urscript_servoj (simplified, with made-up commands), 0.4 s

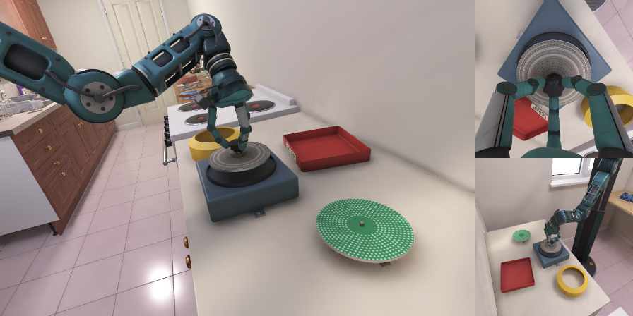R joints 22 37 75 -44 -113 -98, 497 -245 1033, 0 0 -100, 52 85 0, 32, tips 0 -25 152, 21 12 153, -21 12 153. Torso joints 813. Base. Camera 39 -554 1263, 74 51 -45, 50 -85 -15
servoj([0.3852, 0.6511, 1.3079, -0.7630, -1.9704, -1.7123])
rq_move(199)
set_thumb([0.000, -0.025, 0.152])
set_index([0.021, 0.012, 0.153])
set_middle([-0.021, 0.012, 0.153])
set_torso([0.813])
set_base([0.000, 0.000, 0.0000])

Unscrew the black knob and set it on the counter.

servoj([0.3954, 0.5369, 1.5246, -0.6438, -1.7154, -2.1771])
rq_move(230)
set_thumb([0.000, -0.013, 0.148])
set_index([0.006, 0.004, 0.145])
set_middle([-0.005, 0.003, 0.145])
set_base([0.000, 0.000, -0.0002])
